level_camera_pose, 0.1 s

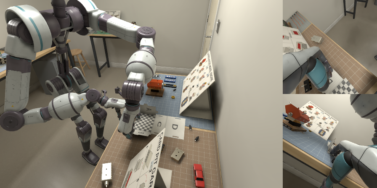R -110 716 763, 43 89 -11, 86 -45 -24, 119, tips 21 -14 152, 31 126 155, 6 131 155. L -77 647 579, 20 91 36, 42 -41 81, 0, tips 30 -54 100, 25 -64 155, 8 -55 93. Base. Camera 702, -3 58 81, 100 4 0
R473679441543589489586455476119t500500500i500500500m500500500 L481662395520591536542459581000t500500500i500500500m500500500 B500500500

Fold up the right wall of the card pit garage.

R472681440540591489587458476106i499487502m500499500 L482660398520591537542458580000t500500501i501509497
